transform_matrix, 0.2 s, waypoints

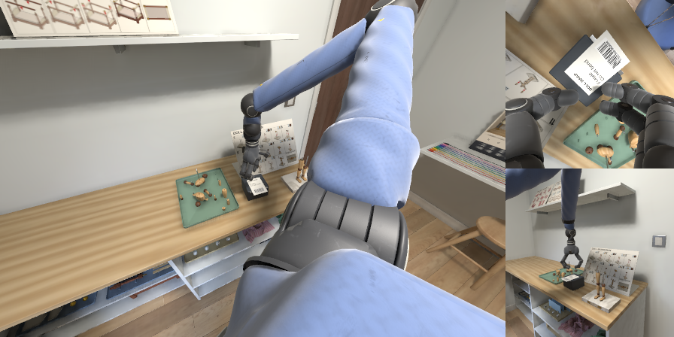R 468 -619 137, 0 1 -100, -15 99 1, 31, tips 0 -28 159, 15 26 160, -15 26 160. Base. Head -56 40. Camera 101 -80 725, 43 -63 -65, -83 -56 0
matrix: -0.989 -0.147 0.003 0.468 -0.147 0.989 0.009 -0.619 -0.004 0.008 -1.000 0.137; gripper: 0.031; thumb: 0.000 -0.028 0.159; index: 0.015 0.026 0.160; middle: -0.015 0.026 0.160
base: 0.000 0.000 0.000
head: -0.981 0.695

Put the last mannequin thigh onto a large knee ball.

matrix: -0.987 -0.163 0.005 0.504 -0.163 0.987 0.004 -0.578 -0.005 0.003 -1.000 0.121
base: 0.000 0.000 0.001
head: -0.978 0.695
